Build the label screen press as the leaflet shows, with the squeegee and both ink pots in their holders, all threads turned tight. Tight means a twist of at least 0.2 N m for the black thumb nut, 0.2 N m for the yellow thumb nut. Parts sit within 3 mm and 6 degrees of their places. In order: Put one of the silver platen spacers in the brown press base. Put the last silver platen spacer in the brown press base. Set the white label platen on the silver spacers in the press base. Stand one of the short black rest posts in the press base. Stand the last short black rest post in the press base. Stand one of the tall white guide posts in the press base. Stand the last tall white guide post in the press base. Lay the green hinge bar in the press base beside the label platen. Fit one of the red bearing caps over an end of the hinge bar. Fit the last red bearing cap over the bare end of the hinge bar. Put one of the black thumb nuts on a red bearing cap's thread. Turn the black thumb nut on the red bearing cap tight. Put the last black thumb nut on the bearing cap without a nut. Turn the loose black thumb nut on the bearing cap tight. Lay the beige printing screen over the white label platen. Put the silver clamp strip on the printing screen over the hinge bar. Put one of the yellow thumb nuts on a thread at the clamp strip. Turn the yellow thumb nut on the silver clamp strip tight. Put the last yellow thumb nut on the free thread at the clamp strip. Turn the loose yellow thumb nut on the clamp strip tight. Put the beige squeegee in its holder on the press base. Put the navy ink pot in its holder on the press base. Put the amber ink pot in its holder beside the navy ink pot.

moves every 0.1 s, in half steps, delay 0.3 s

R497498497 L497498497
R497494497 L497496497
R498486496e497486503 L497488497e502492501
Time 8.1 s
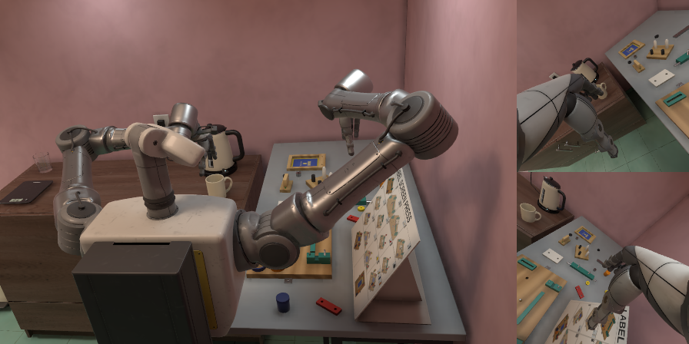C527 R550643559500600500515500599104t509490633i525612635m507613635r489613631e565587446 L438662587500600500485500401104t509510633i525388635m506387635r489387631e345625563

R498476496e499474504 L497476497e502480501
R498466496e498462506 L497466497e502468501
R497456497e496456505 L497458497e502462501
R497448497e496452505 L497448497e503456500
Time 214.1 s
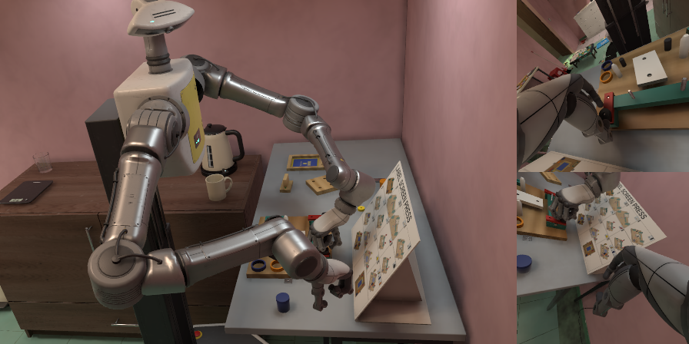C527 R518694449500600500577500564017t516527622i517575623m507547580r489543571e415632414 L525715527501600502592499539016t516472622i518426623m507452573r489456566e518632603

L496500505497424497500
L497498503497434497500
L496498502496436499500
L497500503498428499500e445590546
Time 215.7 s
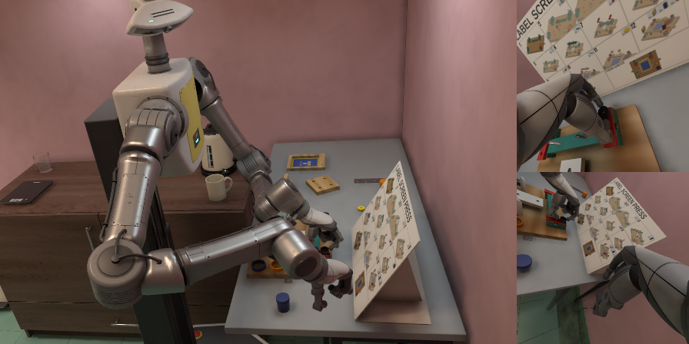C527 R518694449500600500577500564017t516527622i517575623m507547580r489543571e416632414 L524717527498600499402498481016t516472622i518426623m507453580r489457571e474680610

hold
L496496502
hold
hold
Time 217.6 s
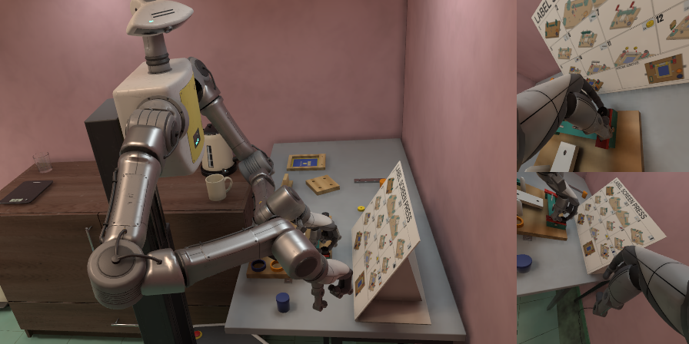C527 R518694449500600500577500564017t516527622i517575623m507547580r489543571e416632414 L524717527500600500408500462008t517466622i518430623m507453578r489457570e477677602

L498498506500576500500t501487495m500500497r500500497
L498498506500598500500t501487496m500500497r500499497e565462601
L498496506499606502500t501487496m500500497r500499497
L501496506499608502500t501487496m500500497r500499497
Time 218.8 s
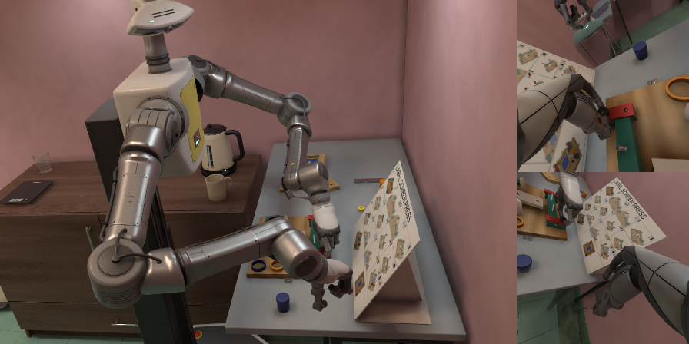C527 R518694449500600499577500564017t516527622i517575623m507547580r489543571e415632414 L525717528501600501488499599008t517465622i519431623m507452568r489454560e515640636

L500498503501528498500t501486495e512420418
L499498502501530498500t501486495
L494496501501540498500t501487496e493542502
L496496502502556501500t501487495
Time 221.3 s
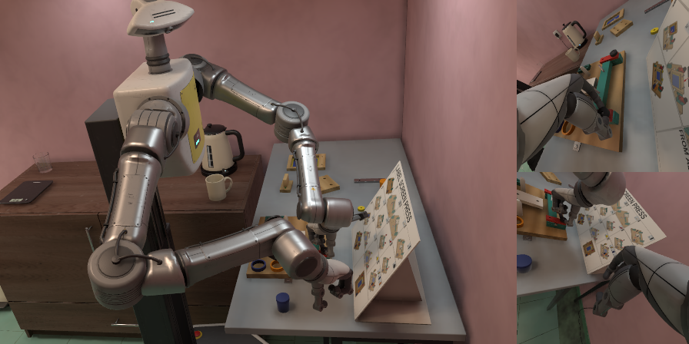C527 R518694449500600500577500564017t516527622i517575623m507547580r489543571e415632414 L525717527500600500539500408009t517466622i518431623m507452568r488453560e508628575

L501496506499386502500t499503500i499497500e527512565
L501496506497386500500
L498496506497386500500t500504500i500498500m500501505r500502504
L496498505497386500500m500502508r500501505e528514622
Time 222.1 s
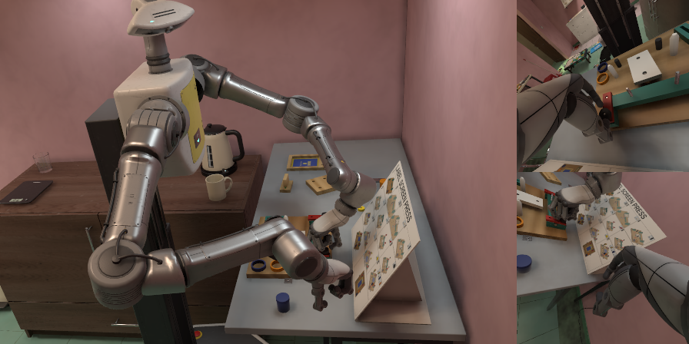C527 R518694449500600500577500564017t516527622i517575623m507547580r489543571e415632414 L525716527501600501595499530016t516472622i518426624m507453572r488455563e518631604

L497498503496424499500r500501502
L497498503496432499500
L497498503496434499500e466560549
L496498505498424499500
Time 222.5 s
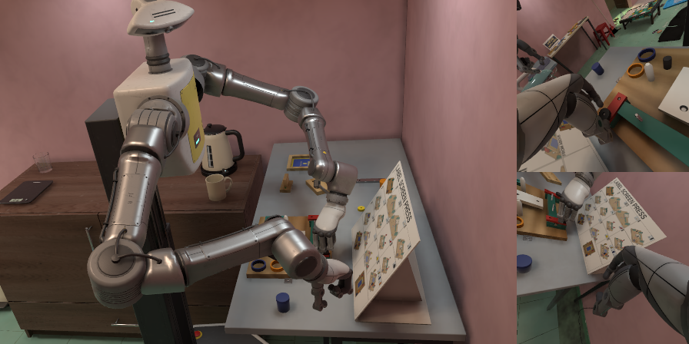C527 R518694449500600500577500564017t516527622i517575623m507547580r489543571e415632414 L525716527501600502549498587016t516472622i518426624m506453579r489456570e520631625

L498498506498412499500
L496500505497398497500
L495500503498390496500
L494498501499386494500
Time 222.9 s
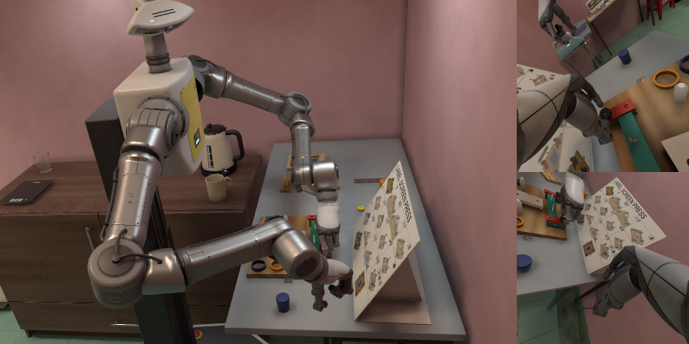C527 R518694449500600500577500564017t516527622i517575623m507547580r489543571e415632414 L525715527499600501498499600016t516472622i518426624m507453580r489456571e513642636

L494500501501384496500
L494502501501384496500e410568395
L496502499503386497500
L496504499503386497500e460514381
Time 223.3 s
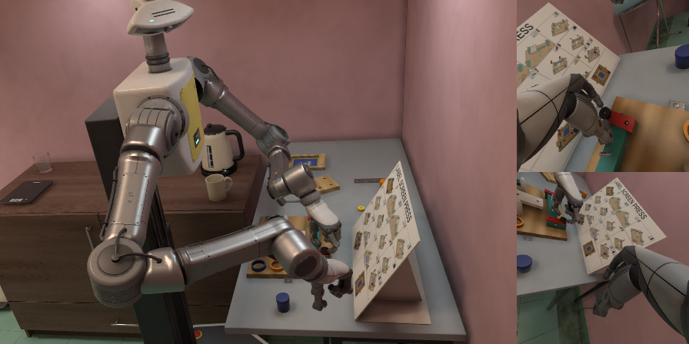C527 R518694449500600500577500564017t516527622i517575623m507547580r489543571e415632414 L525715528499600500427499568016t516472622i518426624m507453580r489456571e490670632

L496504499503396497500e506482400
L500500500503440497500e519478441
L500496503503480497500
L497496503
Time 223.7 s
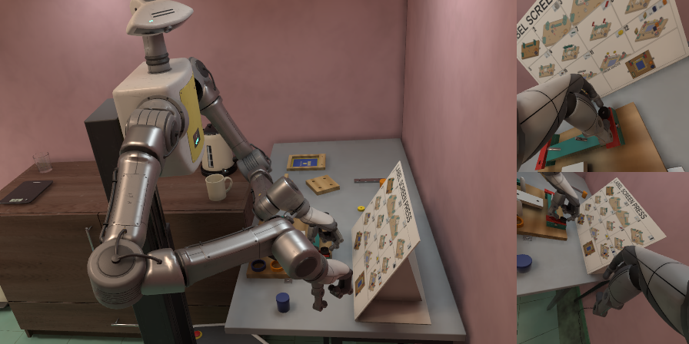C527 R518694449500600500577500564017t516527622i517575623m507547580r489543571e416632414 L524717527499600499401499488016t516472622i518426624m507453580r489456571e475680609

hold
hold
Li500501500
Lt500496500i500504500
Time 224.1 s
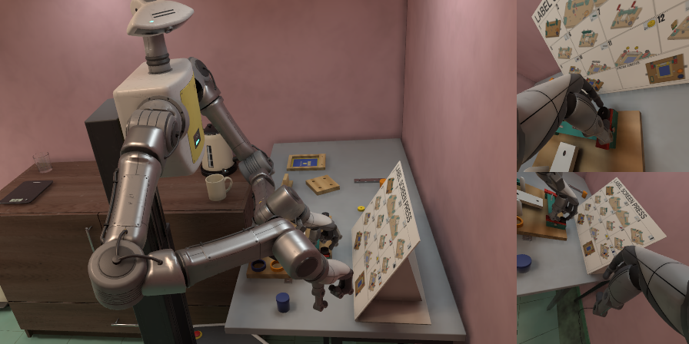C527 R519694449500600500577500564017t516527622i517575623m507547580r489543571e416632414 L524717527500600500407500462016t516472622i518426624m507453580r489456571e477678603

Lt501493500i500505500
Lt501495500i501505500
Lt501495500i500500499
Lt500498499i500504498
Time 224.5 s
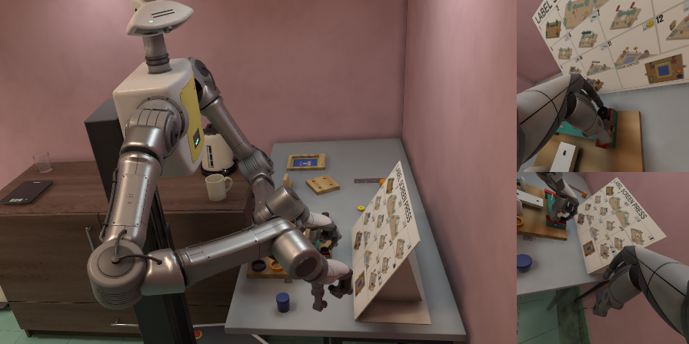C527 R518694449500600500577500564017t516527622i517575623m507547580r489543571e416632414 L524717527501600500407501463015t516472622i518427624m507453580r489456571e477678602

Lt500492497i501509496m500500498r500500498
Lt501488496i503515495m500500496r500500497
Lt501486496i503515494r500500497
L497498503500514500500t501486496m500500497r500500497e523490516
L496498502500534500500t501486496m500500497r500500497e547478543
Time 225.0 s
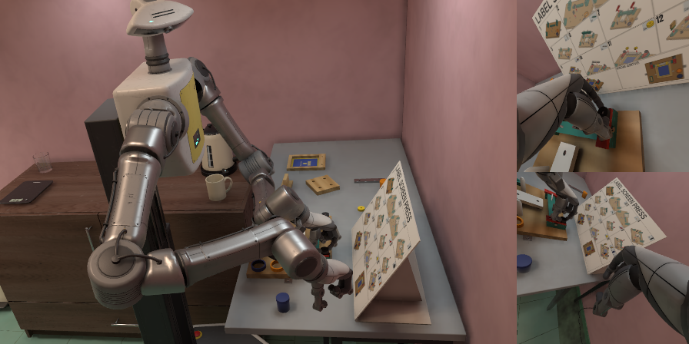C527 R518694449500600500577500564017t516527622i517575623m507547580r489543571e416632414 L524717527501600500407501463008t517466622i518430623m507453579r489457571e477678602

L499498502500562503500t501487496m500500497r500500497
L499498502500590503500t501487496i502515494m500500497r500499497e563466591
L497498503499604502500t501487495m500500497r500499497
L499498504499608502500t501487495m500500497r500499497
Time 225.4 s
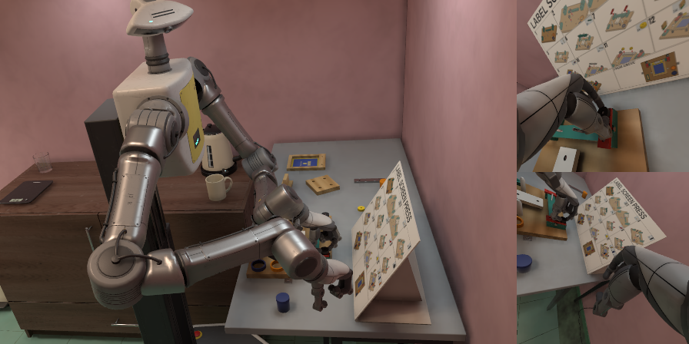C527 R518694449500600500577500564017t516527622i517575623m507547580r489543571e416632414 L524717527501600500404501474007t517465622i519431624m507453575r489456566e482676607

L500496503499608502500t501487495m500500497
L500496503499608502500t501487496m500499497r500499498
L503496503499610502500t501487496
L503498503497608503500t501487496r500498499e596360508
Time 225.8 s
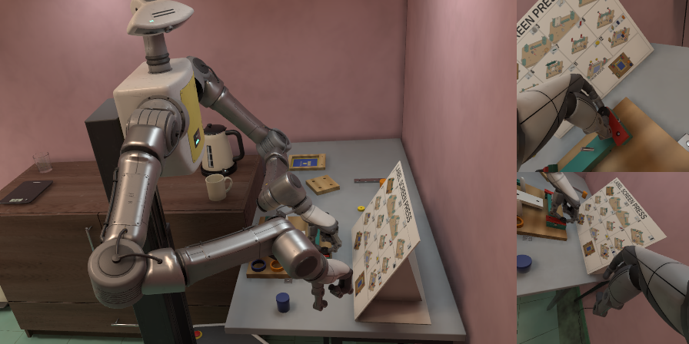C527 R518694449500600500577500564017t516527622i517575623m507547580r489543571e416632414 L525717528500600501411500545007t517465622i518431624m507453571r489455562e495666628

L503498503497598503500t501486495
L502498501499586504500t501486495
L500496500500564503500t501487495i502514494
L497496500499544502500t501486495
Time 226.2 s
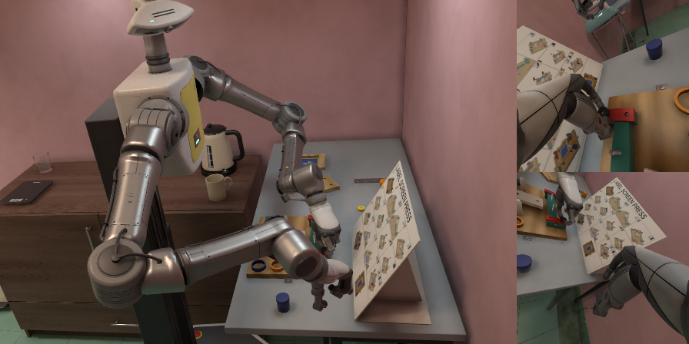C527 R518694449500600499577500564017t516527622i517575623m507547580r489543571e415632414 L525717527501600501472499596008t517466622i518431623m507452568r489454560e513644636

L499498502500534500500t501486495e517412411
L496498502501532498500t501486495
L493496502501538498500t501487496e493536502
L493498502502554501500t501486495
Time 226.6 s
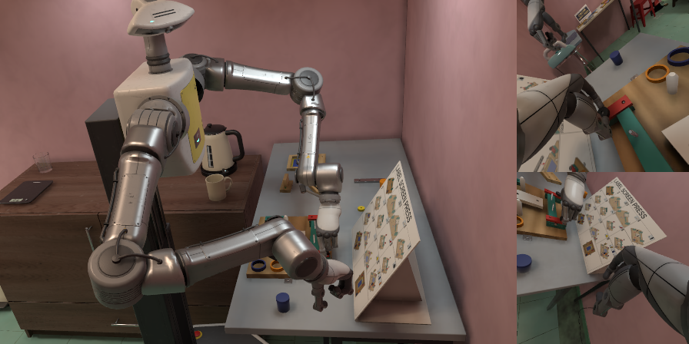C527 R518694449500600500577500564017t516527622i517575623m507547580r489543571e415632414 L525717527500600500523500597008t517466622i518431623m507452568r489453560e526612620

L496498502500574503500t501486495e479578481
L494496501502592501500t501486495
L494496498502602501500t501487495
L496498499502606501500t501486495e469528382
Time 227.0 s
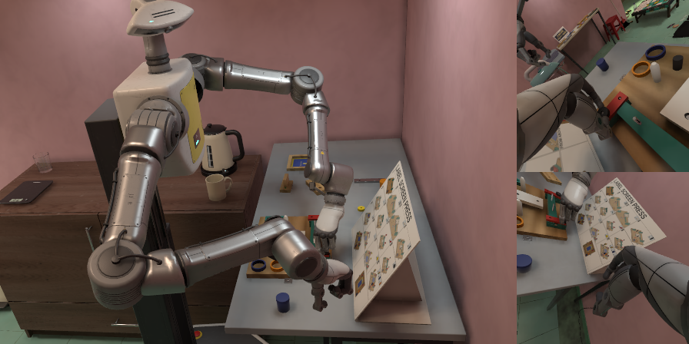C527 R518694449500600500577500564017t516527622i517575623m507547580r489543571e415632414 L525717527501600500551499586008t517466622i518431623m507452568r489453560e525616617

L497498500500608500500t501486495
L497496500501608498500t501485495
L497498500503608497500t501486495
L497498500503608497500t501485495e448514405
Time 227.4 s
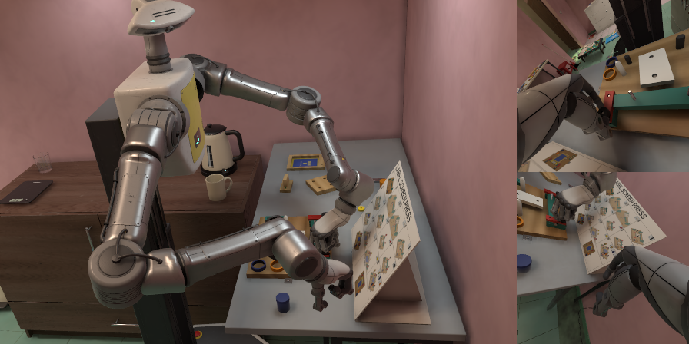C527 R518694449500600500577500564017t516527622i517575623m507547580r489543571e415632414 L525717527499600500596501529008t517466622i518432623m507452568r489453560e520625601

L496498502503610497500t501486495
L496498502503608497500t501486495
L497498500501598496500t501486495
L497498500501560496500t501485495
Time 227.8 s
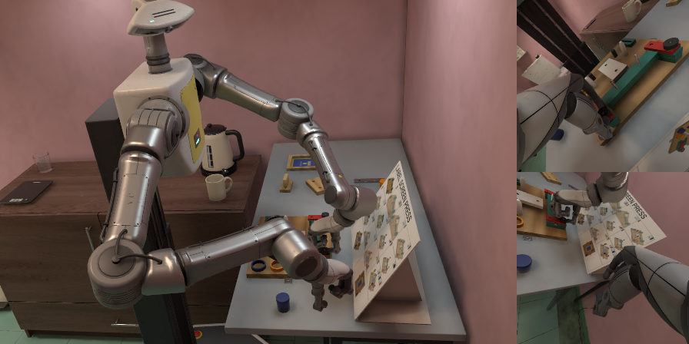C527 R518694449500600500577500564017t516527622i517575623m507547580r489543571e415632414 L525717527499600499587501451008t517466622i518432623m507452568r489453560e511628580

Lt501486495
L499498502500504497500t501486495
Lt501486495
Lt501486495
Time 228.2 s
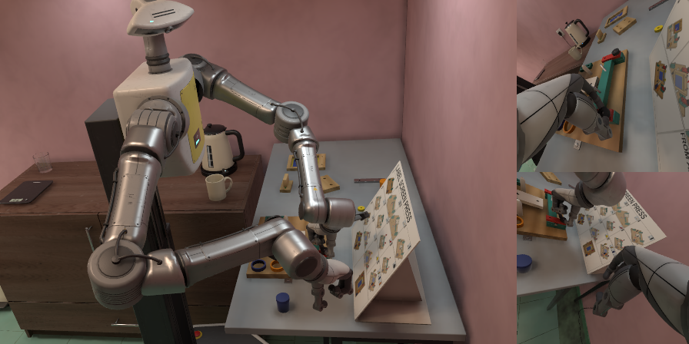C527 R518694449500600500577500564017t516527622i517575623m507547580r489543571e415632414 L525717527499600500539501408008t517466622i518432623m507452568r489453560e508628574

L499498502500498497500t501490497i502509496
L499496502500494497500t500497499i500503499
L499494502501480498500t500501500i500499500
L499492502500440500500
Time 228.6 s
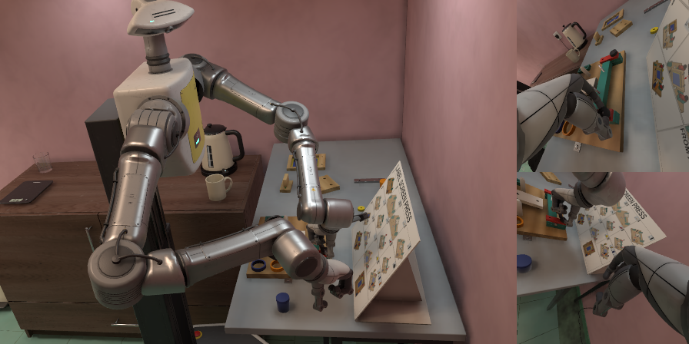C527 R518694449500600500577500564017t516527622i517575623m507547580r489543571e415632414 L525717527499600500538501407008t517466622i518432623m507452568r489453560e508627574

L499490502498404499500t500501500
L499492504498390499500t500501500i500500499e520510542
L499496504500386500500t499504500i499498499e528506564
L499498504500386500500
